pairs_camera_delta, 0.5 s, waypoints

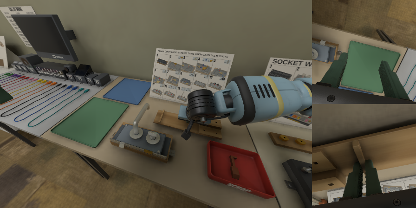R 158 78 485, 15 36 92, -95 -19 23, 7. L -315 -20 196, 1 76 65, -96 -18 21, 54. Base. Camera 417, 0 -76 -65

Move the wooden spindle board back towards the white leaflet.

R: position x=+86 y=-24 z=+24 rotation rx=+0.0 ry=+0.1 rz=+0.0 grip=-7 | L: position x=+0 y=-1 z=+0 rotation rx=+0.1 ry=+0.4 rz=-0.1 | base forward=+0 left=+0 turn_left=+0.0
